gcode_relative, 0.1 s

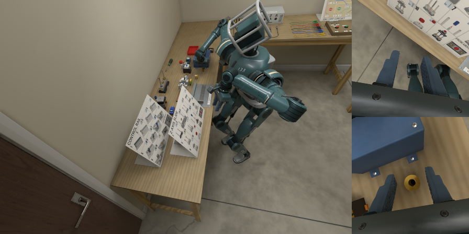R 105 -521 891, -34 -38 -86, -74 68 -1, 46. L 381 217 1160, 30 -6 -95, -19 -98 0, 35. Base. Camera 717 807 1912, -11 -64 -76, -92 35 -16

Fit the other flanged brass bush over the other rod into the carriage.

T1 G91 G1 X1.7 Y1.1 Z-7.3
